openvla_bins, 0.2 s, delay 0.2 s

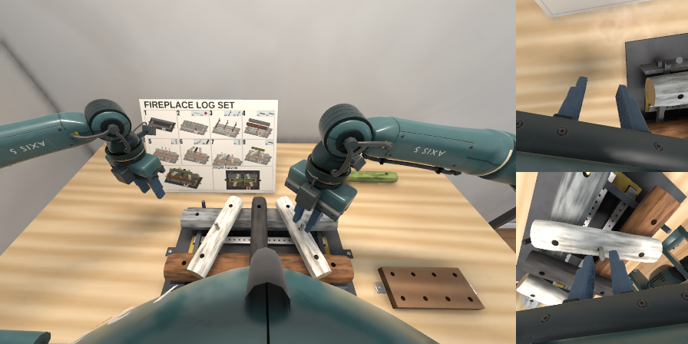R 96 103 403, -12 78 62, 69 51 -51, 20. L -278 49 506, -1 69 72, 93 27 -26, 40. Base. Head 2 46. Camera 530, 0 -70 -72

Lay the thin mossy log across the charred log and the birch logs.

153 105 150 128 149 141 126 128 128 128 128 128 128 93 128 128 128 128 128
